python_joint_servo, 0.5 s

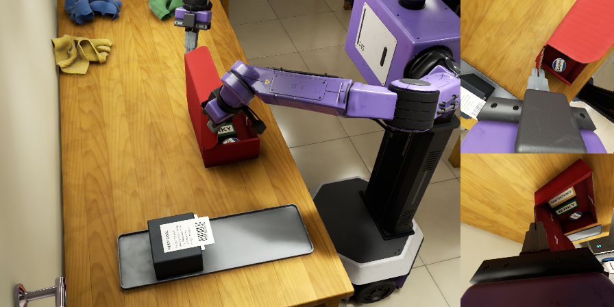R joints 98 44 93 83 -49 -89 0, 613 -162 190, 21 39 -90, -90 44 -2, 2. L joints 124 39 56 85 -32 -68 -11, 608 151 192, 23 -39 -89, -88 -47 -2, 2. Torso joints 712. Base. Camera 773 1020 1028, -16 -67 -73, -97 23 0
right.servo_j([1.711, 0.774, 1.620, 1.444, -0.851, -1.553, 0.007])
right.gripper.move(0.002)
left.servo_j([2.165, 0.679, 0.980, 1.487, -0.567, -1.193, -0.196])
left.gripper.move(0.002)
torso.move(0.712)
base.move(0.000, 0.000, 0.000)

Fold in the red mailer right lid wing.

right.servo_j([1.840, 0.830, 1.432, 1.887, -1.480, -1.338, 1.155])
right.gripper.move(0.000)
left.servo_j([2.565, 0.386, 0.567, 1.891, -1.163, -0.638, 1.045])
left.gripper.move(0.000)
